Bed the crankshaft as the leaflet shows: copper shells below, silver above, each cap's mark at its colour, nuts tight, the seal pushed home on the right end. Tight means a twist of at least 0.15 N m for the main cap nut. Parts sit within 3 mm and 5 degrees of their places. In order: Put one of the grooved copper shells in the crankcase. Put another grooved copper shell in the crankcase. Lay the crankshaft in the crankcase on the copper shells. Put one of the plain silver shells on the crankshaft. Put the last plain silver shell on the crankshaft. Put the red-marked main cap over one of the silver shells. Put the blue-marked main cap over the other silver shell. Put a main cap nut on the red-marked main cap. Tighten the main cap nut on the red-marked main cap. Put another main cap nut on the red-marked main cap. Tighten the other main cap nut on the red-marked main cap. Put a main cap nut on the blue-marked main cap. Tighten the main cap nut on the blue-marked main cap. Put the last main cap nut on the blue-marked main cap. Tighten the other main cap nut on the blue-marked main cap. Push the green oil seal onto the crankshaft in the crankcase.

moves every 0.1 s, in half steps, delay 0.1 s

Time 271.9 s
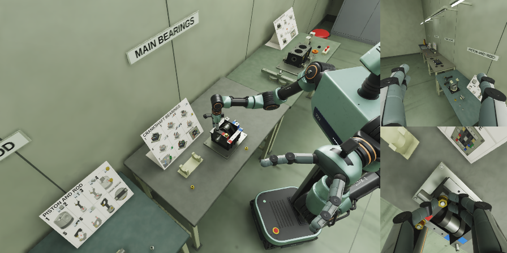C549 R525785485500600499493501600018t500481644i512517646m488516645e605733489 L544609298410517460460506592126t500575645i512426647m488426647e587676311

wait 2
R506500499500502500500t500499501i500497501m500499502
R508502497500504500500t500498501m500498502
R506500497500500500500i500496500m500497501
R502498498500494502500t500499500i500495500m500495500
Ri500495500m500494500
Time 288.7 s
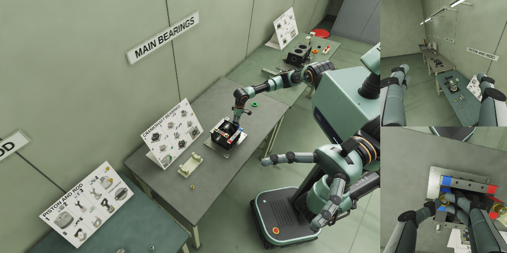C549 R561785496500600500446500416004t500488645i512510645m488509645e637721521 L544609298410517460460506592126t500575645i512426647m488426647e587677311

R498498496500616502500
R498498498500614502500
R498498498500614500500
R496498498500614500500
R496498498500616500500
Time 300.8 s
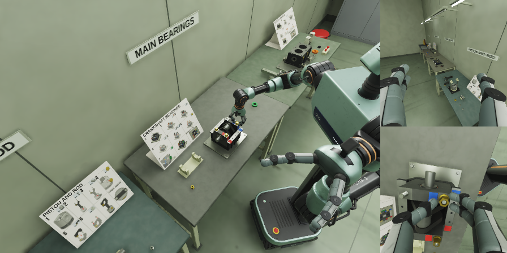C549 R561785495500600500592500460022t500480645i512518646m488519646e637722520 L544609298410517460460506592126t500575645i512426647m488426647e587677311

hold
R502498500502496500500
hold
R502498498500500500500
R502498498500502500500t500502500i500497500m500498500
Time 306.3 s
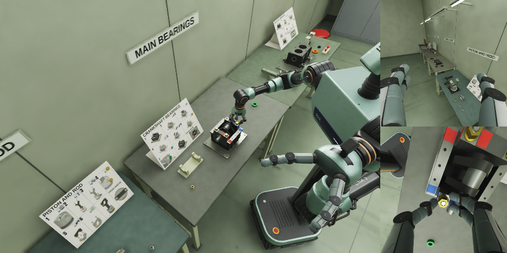C549 R561785495499600500402499519021t500480645i512518647m488518646e637722519 L544609298410517460460506592126t500575645i512426647m488426647e587677311

R504498500500388500500
R504498500500388500500
R502496500502390500500
R502498500502390500500
R502498498500390500500
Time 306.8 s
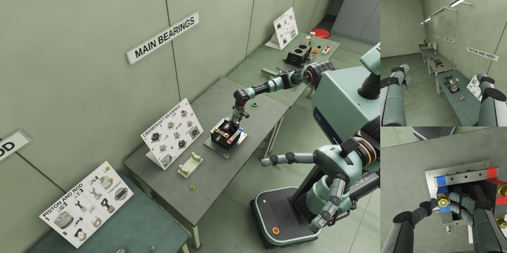C549 R561785495499600500434500425021t500480645i512519647m488518646e637722520 L544609298410517460460506592126t500575645i512426647m488426647e587677311

R502498500500388500500
R502498500500390500500
R502498500502388500500
R502498500502388500500
R504498500500388500500
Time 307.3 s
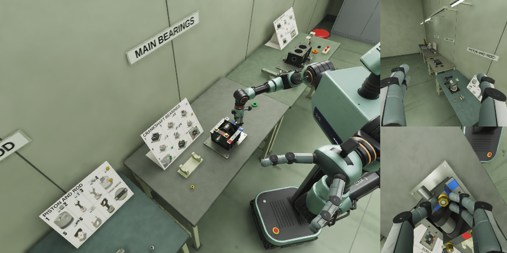C549 R561786495499600500531501405021t500480645i512519647m488518646e637722520 L544609298410517460460506592126t500575645i512426647m488426647e587677311

R504498500500388500500
R502496500500388500500
R500496500500388500500
R500498500500398500500
R502498500500434500500
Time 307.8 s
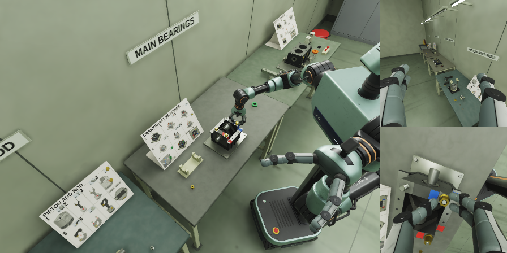C549 R561785495500600500598500478021t500480645i512519647m488518646e637722520 L544609298410517460460506592126t500575645i512426647m488426647e587677311

R502498500500476500500
hold
hold
R504498500500510500500t500504500i500496500m500497500
R506498499500520500500t500505500i500495500m500496500
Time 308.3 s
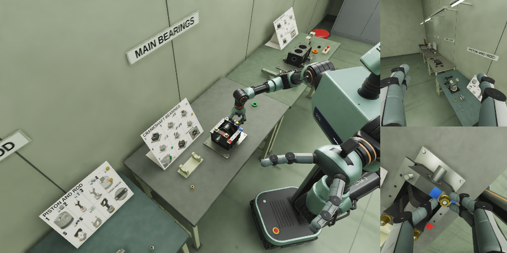C549 R561785495500600500600500497021t500480645i512518647m488518646e637722520 L544609298410517460460506592126t500575645i512426647m488426647e587677311

R504498500500520502500t500505500i500495500m500496500
R504498500500520502500t500504500i500496500m500496500
R504498500500538500500t500502499i500498499m500499500
R504498500500562498500t500511495i500492497m500493497
R502498500500586500500t500519490i500487494m500488494
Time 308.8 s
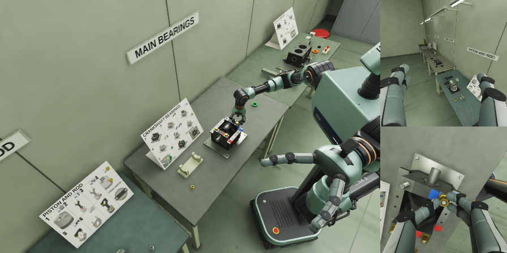C549 R561785495499600500595500469011t500485646i512513646m488513646e637721520 L544609298410517460460506592126t500575645i512426647m488426647e587677311

R504498498500604500500t500520490i500486494m500488494
R504498498500610500500t500520491i500485494m500487495
R504496498500610500500
R504496498500612500500t500521489i500484493m500486494
R504498498500610500500t500520490m500487494
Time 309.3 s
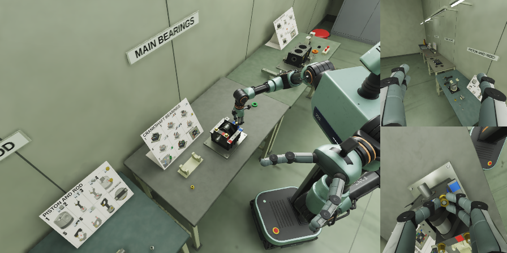C549 R561786495500600500527500404008t500487645i512512646m488512645e637722520 L544609298410517460460506592126t500575645i512426647m488426647e587677311

R504498498500610500500t500519491i500485494
R502498498500614500500t500518491i500486494m500488495
R502498498500612500500t500518492
R502498496500612500500t500517492m500489495
R502498496500610500500i500487494
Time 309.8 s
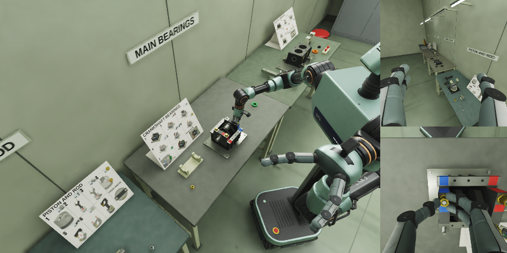C549 R561786495500600499431499428008t500486645i512512646m488511645e637721520 L544609298410517460460506592126t500575645i512426647m488426647e587677311

R500498498500612500500
R500498498500612500500
R500496498500612500500
R500496498500612500500
R500498498500612500500
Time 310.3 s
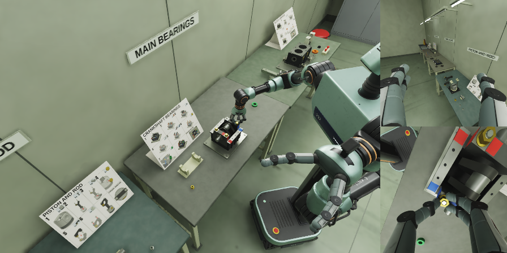C549 R561786495500600500403500524008t500486645i512512646m488511645e637721520 L544609298410517460460506592126t500575645i512426647m488426647e587677311

R500498498500612500500
R500496500500610500500
R500498500500614500500
R500498500500614500500
R500498500498612500500
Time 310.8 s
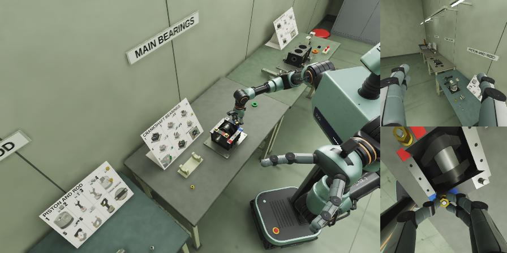C549 R561786495500600500472500596008t500486645i512512646m488512645e637722520 L544609298410517460460506592126t500575645i512426647m488426647e587677311

R500498502498612502500
R500498502500612500500
R500498502500612500500
R502498502500610500500
R502498502500574500500
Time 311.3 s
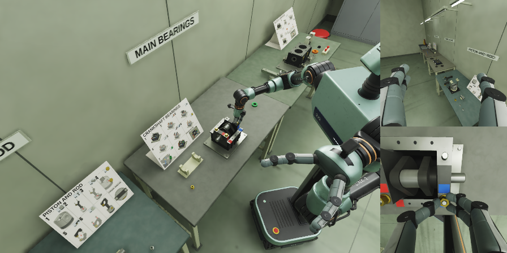C549 R561786495500600500569500573008t500486645i512512646m488512645e637722519 L544609298410517460460506592126t500575645i512426647m488426647e587677311

R502496502500530500500
hold
hold
R502496502500498502500t500515494i500488495m500490496
R502498502500496502500t500506497i500495498m500496498
R502498502500490500500t500499500i500501500m500501500
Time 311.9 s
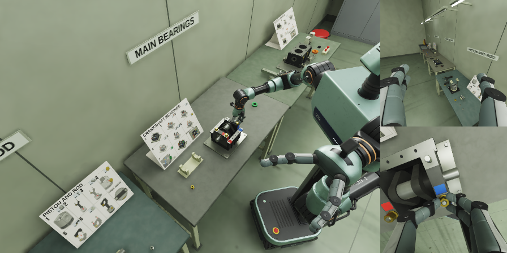C549 R561786495500600500584500555008t500486645i512512646m488512645e637722520 L544609298410517460460506592126t500575645i512426647m488426647e587677311

R502498502500480500500t500498500i500502500m500502500
R502498500500446500500t500497500i500503500m500504500
R504498500500410502500t500497500i500504500m500504500
R504498500500392502500i500503500
R504498500500386500500i500503500
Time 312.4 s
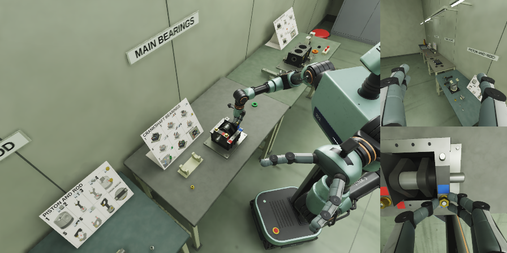C549 R561786495500600500556500583016t500483645i512515646m488515645e637722520 L544609298410517460460506592126t500575645i512426647m488426647e587677311

R502496498500388500500
R502496498500388500500
R502498500500388500500t500499500m500501501
R502498500500390500500m500502501
R502498500500390502500
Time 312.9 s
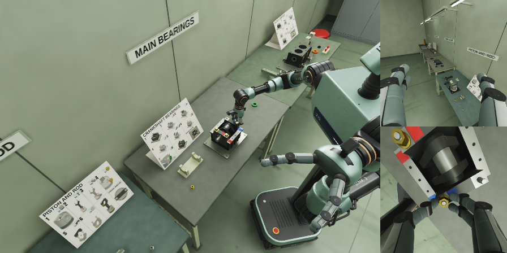C549 R561786495500600500455500590019t500481645i512518646m488517646e637722520 L544609298410517460460506592126t500575645i512426647m488426647e587677311

R502498500500390502500i500501500
R504498500500392500500
R504498500500390500500m500501500
R502498500500390500500
R502498500502388500500
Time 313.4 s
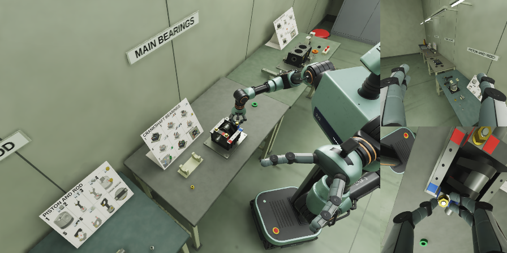C549 R561786495500600499400500508021t500480645i512519646m488518646e637721520 L544609298410517460460506592126t500575645i512426647m488426647e587677311

R502498500502390500500
R502498498500390500500
R502498500500390500500
R502498500500390502500
R502498500500388502500
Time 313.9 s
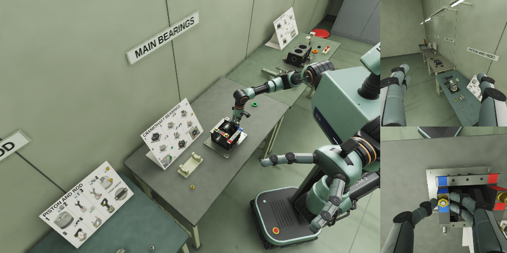C549 R561786495500600500443500418021t500480645i512519646m488519646e637722519 L544609298410517460460506592126t500575645i512426647m488426647e587677311

R504498500500386500500
R504498500500386500500
R502496500500390500500
R502498500502390500500
R502498500502388500500
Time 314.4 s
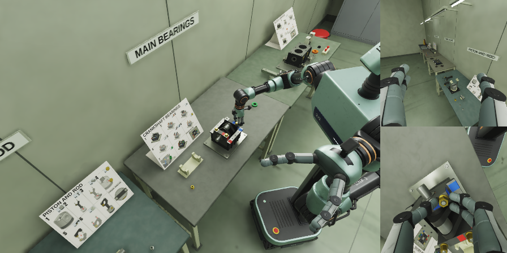C549 R561786495500600499541500409021t500480645i512519646m488519646e637721520 L544609298410517460460506592126t500575645i512426647m488426647e587677311

R502498500500388500500
R502496500500394502500
R502496500500436502500
R504498500500476500500
hold
